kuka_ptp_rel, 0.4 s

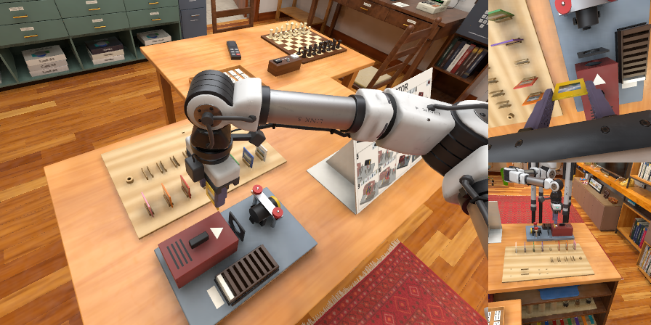R joints 35 93 -89 109 -87 90 -37, 692 158 154, 1 0 -100, -94 -35 -1, 49. Torso joints 672. Base. Camera 402 205 578, 62 -24 -75, -26 -96 9

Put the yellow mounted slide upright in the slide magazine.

PTP_REL {A1 4.47, A2 0.94, A3 1.20, A4 16.91, A5 1.42, A6 -0.62, A7 12.47}
GRIP(44.2)
